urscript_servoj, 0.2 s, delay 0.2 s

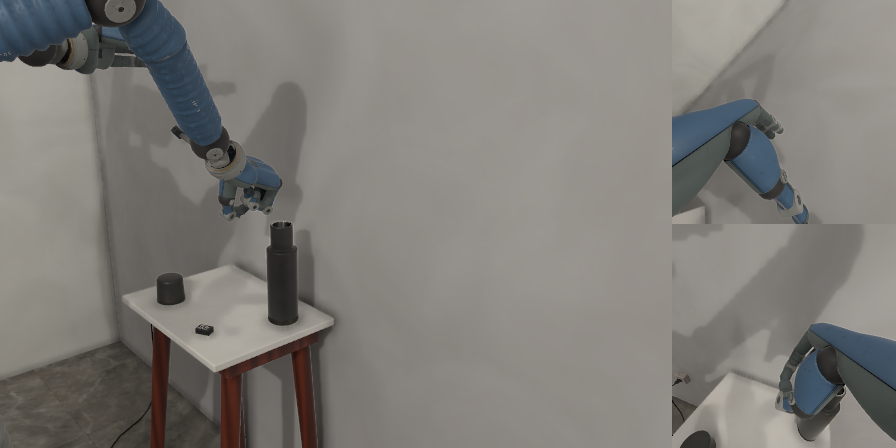R joints 114 5 33 87 9 9 -20, 777 85 940, -3 41 -91, 96 27 9, 0, tips 30 62 176, 34 83 179, 11 72 101, -19 69 90. L joints 144 19 44 138 54 104 46, 650 244 1338, 99 -7 -14, -8 -100 0, 154, tips 27 17 196, 37 -167 198, 7 -168 200, -22 -169 194. Torso joints 313. Camera 286 -1390 1441, 43 84 -32, 89 -45 1
servoj([1.9871, 0.0856, 0.5723, 1.5218, 0.1655, 0.1500, -0.3515]) # right
rq_move(255) # right
set_thumb([0.030, 0.062, 0.176]) # right
set_index([0.034, 0.083, 0.179]) # right
set_middle([0.011, 0.072, 0.101]) # right
set_ring([-0.019, 0.069, 0.090]) # right
servoj([2.5163, 0.3401, 0.7732, 2.4075, 0.9390, 1.8115, 0.7966]) # left
rq_move(0) # left
set_thumb([0.027, 0.017, 0.196]) # left
set_index([0.037, -0.167, 0.198]) # left
set_middle([0.007, -0.168, 0.200]) # left
set_ring([-0.022, -0.169, 0.194]) # left
set_torso([0.313])

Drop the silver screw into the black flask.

servoj([2.0227, 0.1686, 0.5467, 1.5693, 0.3091, 0.2592, -0.2178]) # right
set_thumb([0.031, 0.072, 0.171]) # right
set_index([0.036, 0.073, 0.173]) # right
servoj([2.5162, 0.3402, 0.7738, 2.4066, 0.9414, 1.8118, 0.7962]) # left
